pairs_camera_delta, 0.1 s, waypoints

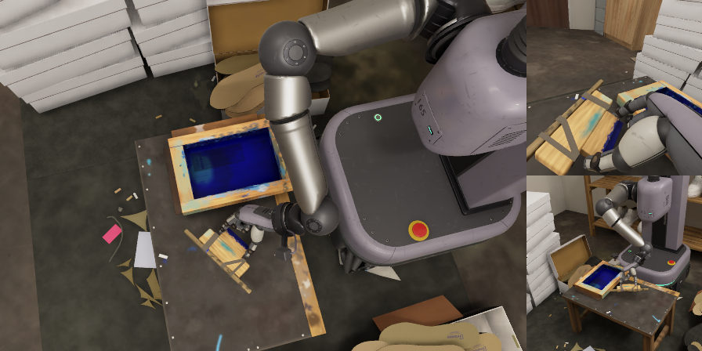R -56 133 916, -46 68 57, -74 -65 18, 38, tips 12 5 106, 13 74 107, 5 37 53, -9 36 47. Camera 1259, 4 -32 -95

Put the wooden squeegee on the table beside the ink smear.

position x=-5 y=+68 z=+6 rotation rx=+6.6 ry=+0.8 rz=-12.1 grip=-15 thumb thumb_x=+3 thumb_y=+25 thumb_z=-2 index index_x=+1 index_y=-23 index_z=-2 middle middle_x=+0 middle_y=+0 middle_z=+0 ring ring_x=+0 ring_y=-1 ring_z=+1
